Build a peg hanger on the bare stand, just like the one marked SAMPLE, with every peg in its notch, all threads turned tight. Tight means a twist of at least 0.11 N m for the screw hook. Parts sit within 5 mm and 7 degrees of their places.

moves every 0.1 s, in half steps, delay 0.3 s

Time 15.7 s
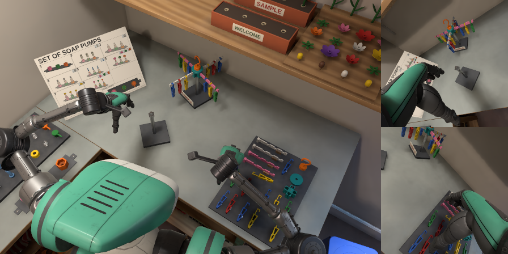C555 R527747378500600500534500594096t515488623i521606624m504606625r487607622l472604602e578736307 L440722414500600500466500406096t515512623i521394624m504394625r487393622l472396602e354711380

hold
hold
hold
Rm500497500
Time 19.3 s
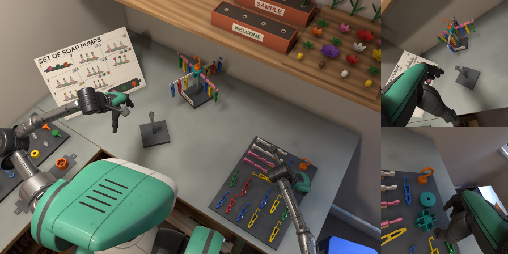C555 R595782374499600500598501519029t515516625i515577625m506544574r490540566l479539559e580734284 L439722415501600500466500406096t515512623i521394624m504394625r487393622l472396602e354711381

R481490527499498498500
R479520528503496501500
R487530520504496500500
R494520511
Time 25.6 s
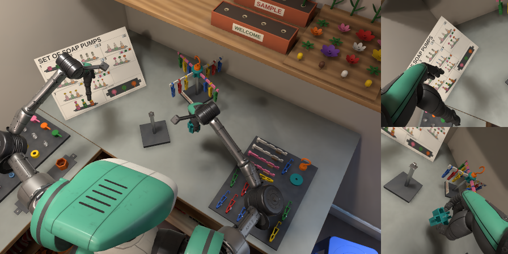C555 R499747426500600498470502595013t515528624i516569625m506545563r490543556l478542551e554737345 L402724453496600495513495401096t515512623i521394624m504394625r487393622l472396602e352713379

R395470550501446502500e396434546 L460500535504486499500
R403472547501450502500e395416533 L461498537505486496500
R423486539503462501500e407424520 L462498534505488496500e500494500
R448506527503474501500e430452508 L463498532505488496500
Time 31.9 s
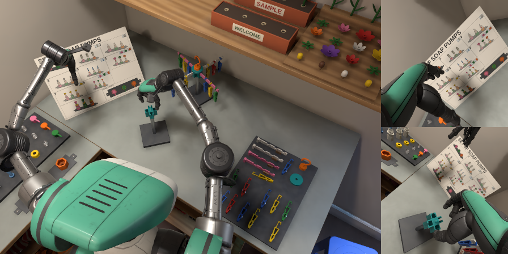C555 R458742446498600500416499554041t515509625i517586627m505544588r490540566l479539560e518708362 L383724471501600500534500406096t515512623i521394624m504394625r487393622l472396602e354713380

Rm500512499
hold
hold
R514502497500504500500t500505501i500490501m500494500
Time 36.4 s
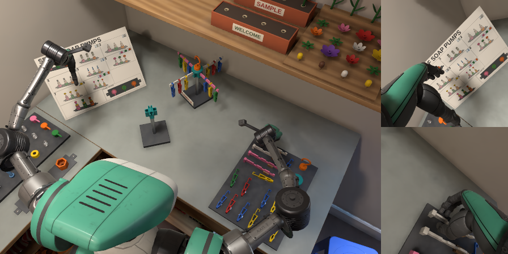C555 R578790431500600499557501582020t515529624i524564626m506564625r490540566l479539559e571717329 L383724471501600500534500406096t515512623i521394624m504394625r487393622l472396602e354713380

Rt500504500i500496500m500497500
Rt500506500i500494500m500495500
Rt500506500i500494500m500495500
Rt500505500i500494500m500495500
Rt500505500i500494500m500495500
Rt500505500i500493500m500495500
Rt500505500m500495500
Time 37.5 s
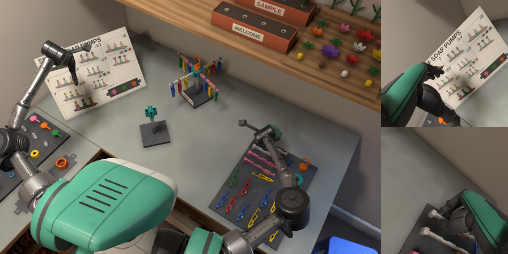C555 R578790431500600499557501582002t515538625i525554627m506555626r490540566l479539559e570717329 L383724471501600500534500406096t515512623i521394624m504394625r487393622l472396602e354713380

Rt502518493r500500497
Ri497489496m499492496r500500497l501501497
hold
Rr500500497l500500498
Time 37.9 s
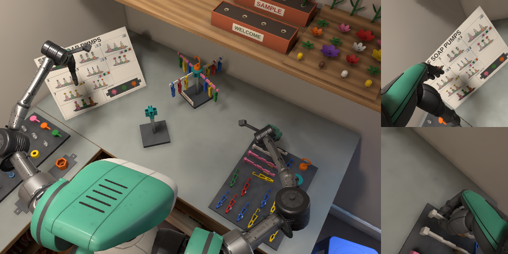C555 R578790431500600499557501582000t515539624i524553626m506554625r490540564l479539558e570717329 L383724471500600500534500406096t515512623i521394624m504394625r487393622l472396602e354713380

Rr500500497l500500498
R499494498
R499486498r500501497l500501498
R500468500
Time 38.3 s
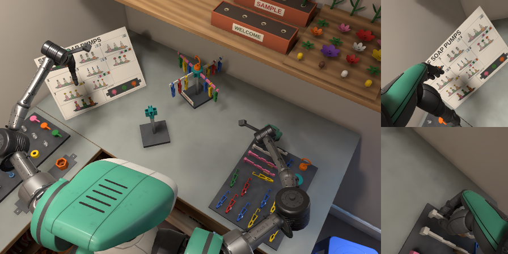C555 R578790431500600499557501582000t515539624i524553626m506554625r491540560l479540555e570717329 L383724471501600500534500406096t515512623i521394624m504394625r487393622l472396602e354713380

R494450502
R472436505499494498500i498490496r499501499l500501499e499466496
R445432507499488498500
R412438511500482500500
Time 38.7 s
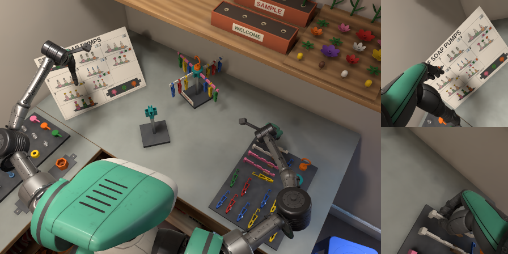C555 R578786431500600499557501582000t515539624i524553626m506554625r491541557l479540552e571716329 L383724471500600500534500406096t515512623i521394624m504394625r487393622l472396602e354713380

R388448517500476500500r500501499l500501499
R376454519500472500500e479480528
R374454520500472500500e473472530
R374452518498472501500
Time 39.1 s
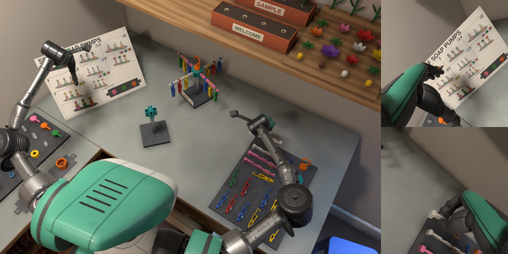C555 R565773433500600499549500587000t515539624i524553626m506554625r490542557l478541551e570710329 L383724471500600500534500406096t515512623i521394624m504394625r487393622l472396602e354713380

R374454518498472501500
R374454518501474502500
R374456518501474502500e455478539
R374454518500472500500
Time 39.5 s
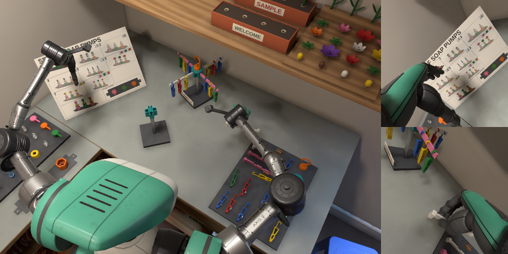C555 R540764437501600499531501595000t515539624i524553626m506554625r490542556l478542551e565705335 L383724471500600500534500406096t515512623i521394624m504394625r487393622l472396602e354713380

R374452518500472500500
R376456517500474500500
R376456519501474502500e435486541
R376454519501472502500e429486539
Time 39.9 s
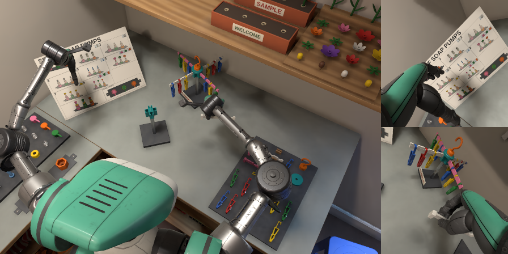C555 R514755442501600499512501599000t515539624i524553626m506554625r490542556l478542551e556701343 L383724471500600501534500406096t515512623i521394624m504394625r487393622l472396602e354713380

R376454517501472502500e422486537
R381462515500474500500
R393468517500478500500
R425496511500484500500
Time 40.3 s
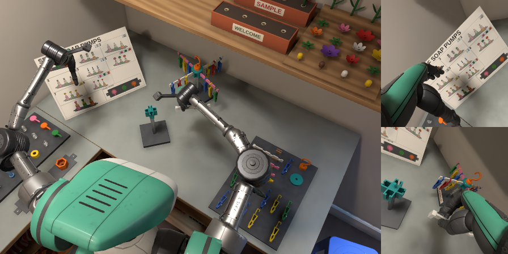C555 R488745446501600499493501600000t515539624i524553626m506554625r490542556l478542551e543699352 L383724471500600500534500406096t515512623i521394624m504394625r487393622l472396602e354713380

R459520506501492502500
R487528501
R498520501
R502510499502500499500
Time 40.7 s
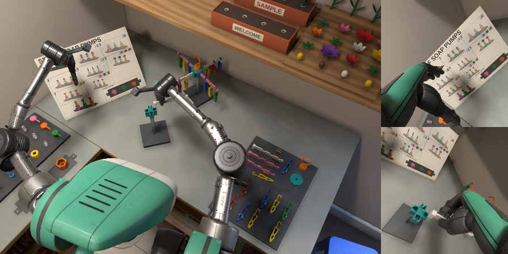C555 R469742448501600498479502598000t515539624i524553626m506554625r490542556l478542551e527699358 L383724471501600501534500406096t515512623i521394624m504394625r487393622l472396602e354713380

hold
hold
hold
hold
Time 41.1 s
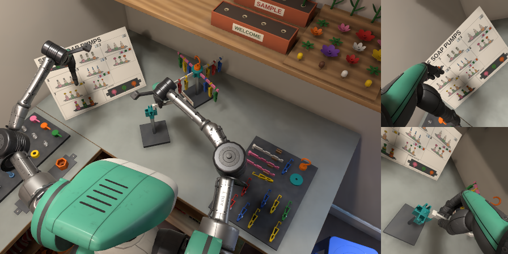C555 R468746449501600499478501598000t515539624i524553626m506554625r490542556l478542551e527701359 L383724471500600500534500406096t515512623i521394624m504394625r487393622l472396602e354713380

hold
R500500500501500502500
R500500500503502503500
R502502499506506504500
R504504499508508503500
R502506499508506503500
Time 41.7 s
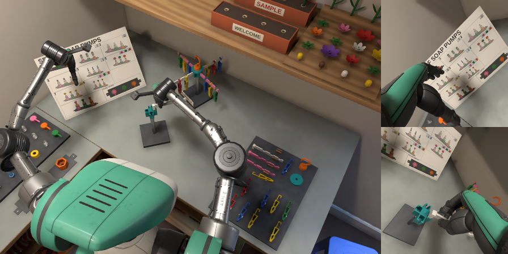C555 R468746449500600500478500598000t515539624i524553626m506554625r490542556l478542551e527701359 L383724471501600500534500406096t515512623i521394624m504394625r487393622l472396602e354713380

R500508500505504502500
R500510500
R499512498
R500512500
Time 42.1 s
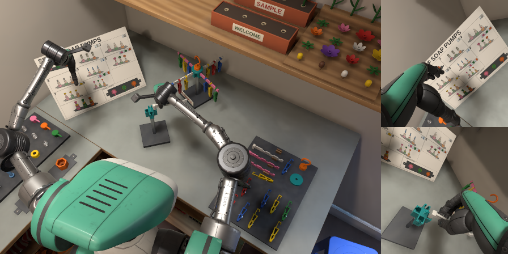C555 R469747449498600505483495598000t515539624i524553626m506554625r490542556l478542551e530701358 L383724471501600500534500406096t515512623i521394624m504394625r487393622l472396602e354713380

R500512500e498500501
R500510500e499496498
R499508498
R499510498
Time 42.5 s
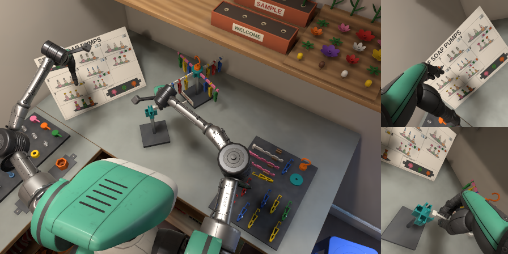C555 R469750449498600505483495598000t515539624i524552626m506554625r490542556l478542551e531702358 L383724471501600500534500406096t515512623i521394624m504394625r487393622l472396602e354713380

R500512500
R500510500
R500506500
hold
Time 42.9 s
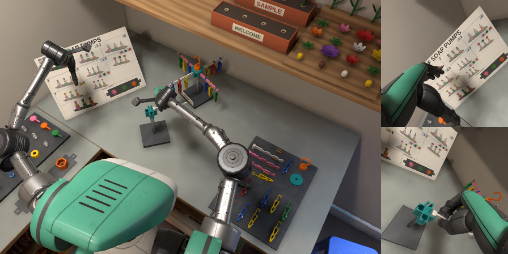C555 R469752449498600505483495598000t515539624i524552626m506554625r490542556l478542551e530702358 L383724471501600500534500406096t515512623i521394624m504394625r487393622l472396602e354713380

hold
hold
Rt501509497i499495498m500496498
R499500498t501500500i500499500m500499500
Rt500499500i500501500m500501500
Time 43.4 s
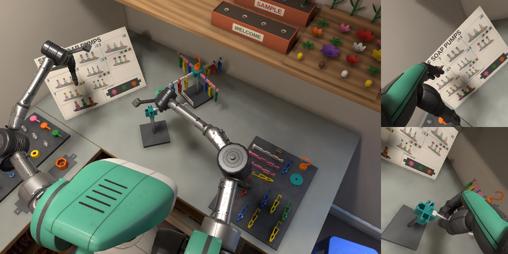C555 R469753449498600505483495598000t515539624i524552626m506554625r490542556l478542551e530702358 L383724471501600500534500406096t515512623i521394624m504394625r487393622l472396602e354713380

Rt500499500i500502500m500502500
Rt500499500i500502500m500503500
Rt500498500i500503500m500503500
Rt500492500i499510500m500508500r500500503l500498503
